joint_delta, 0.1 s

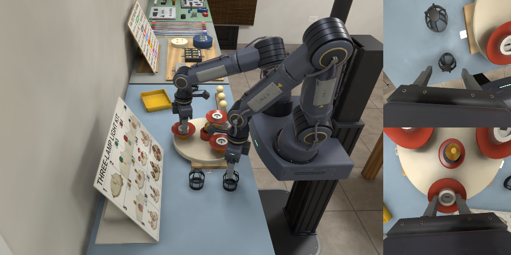R joints -67 77 -73 93 57 66 154, 467 -18 96, 0 -1 -100, -18 98 -1, 42. L joints -3 15 -4 135 -35 35 7, 303 222 103, 0 0 -100, -38 -92 0, 74. Torso joints 524. Base. Camera 504 967 854, -6 -79 -61, -100 5 2

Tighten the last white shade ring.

R499504497501504503525488
